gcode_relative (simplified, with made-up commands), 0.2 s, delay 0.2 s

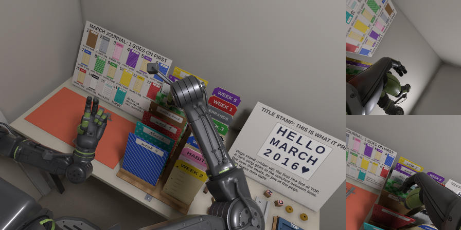R 546 -171 275, 1 25 -97, 100 -4 0, 15, tips 15 32 124, 24 62 126, 6 62 125, -10 40 66, -21 39 60. L 381 11 297, 13 -13 98, -91 -40 7, 31, tips 15 -24 124, 24 -70 125, 6 -70 125, -10 -40 67, -22 -39 60. Base. Camera 62 -296 824, 62 13 -77, 42 -89 19

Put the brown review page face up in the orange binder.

T1 G91 G1 X0.0 Y0.0 Z0.0 A0.0 B0.0 C0.0 S15.4
T2 G91 G1 X-10.5 Y-15.4 Z-33.1 A-2.4 B8.9 C-7.3 S31.5
